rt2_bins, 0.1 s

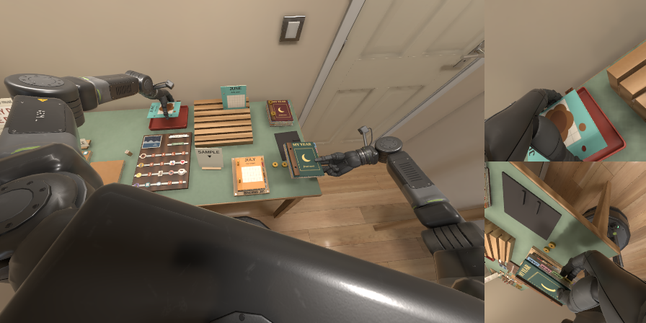R 410 -165 129, -36 92 12, -5 11 -99, 12, tips 15 37 123, 24 64 125, 6 64 124, -10 43 56, -22 42 51. L 535 548 71, -12 -9 -99, -92 -36 14, 96, tips 14 15 121, 21 -111 121, 4 -109 123, -12 -110 120, -28 -103 103. Base. Head 17 62. Camera 54 20 669, 45 14 -88, 29 -96 0

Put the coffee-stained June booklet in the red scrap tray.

0 128 128 128 128 128 128 255 128 128 128 128 128 128 128 128 128 128 128 128 128 128 128 128 128 128 128 128 128 3 128 128 128 128 128 128 128 128 128 128 129 128 128 128 128 128 128 128 128 128
